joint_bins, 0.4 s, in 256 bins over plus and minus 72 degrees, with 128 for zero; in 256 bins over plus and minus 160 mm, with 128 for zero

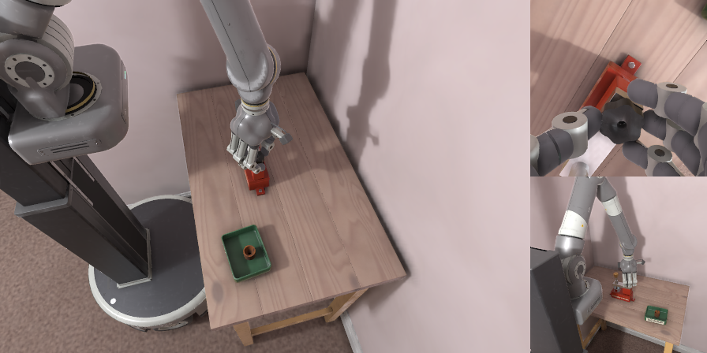R joints -2 30 -18 130 18 25 107, 447 -99 139, 0 0 -100, -87 -50 0, 33, tips 0 -26 175, 30 16 175, 0 30 178, -30 15 175. Torso joints 866. Camera 341 -594 798, 14 54 -83, 97 -25 0

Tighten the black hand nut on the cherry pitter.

109 133 108 128 151 135 190 32 128 119 132 128 131 130 128 132 130 128 131 130 128
